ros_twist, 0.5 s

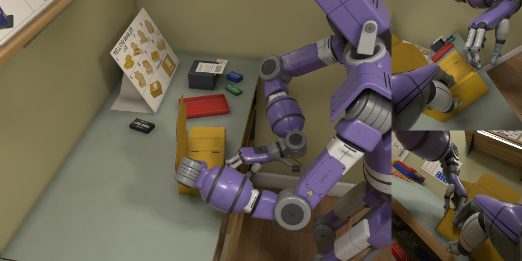R 402 96 864, 57 23 -79, 73 29 61, 37, tips 15 20 125, 24 73 125, 6 71 125, -10 40 66. L 499 162 863, 3 -13 -99, -12 99 -13, 4, tips 15 -47 123, 24 -66 124, 5 -66 124, -10 -43 54. Base. Camera 230 1201 1921, 20 -76 -61, -97 -23 -4

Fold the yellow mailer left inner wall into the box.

right_twist: {linear: {x: 0.000, y: 0.000, z: 0.000}, angular: {x: 0.00, y: 0.00, z: 0.00}}
right_gripper: {position: 0.039}
right_thumb: {thumb_x: 0.000, thumb_y: 0.000, thumb_z: 0.000}
right_index: {index_x: 0.000, index_y: 0.000, index_z: 0.000}
right_middle: {middle_x: 0.000, middle_y: 0.005, middle_z: 0.002}
right_ring: {ring_x: 0.000, ring_y: 0.000, ring_z: 0.000}
left_twist: {linear: {x: -0.003, y: -0.004, z: -0.013}, angular: {x: 0.39, y: 0.04, z: 0.04}}
left_gripper: {position: 0.000}
left_thumb: {thumb_x: 0.006, thumb_y: -0.012, thumb_z: -0.009}
left_index: {index_x: -0.001, index_y: -0.001, index_z: 0.002}
left_middle: {middle_x: 0.000, middle_y: 0.004, middle_z: -0.001}
left_ring: {ring_x: 0.000, ring_y: 0.000, ring_z: 0.000}
cmd_vel: {linear: {x: 0.000, y: 0.000}, angular: {z: 0.000}}
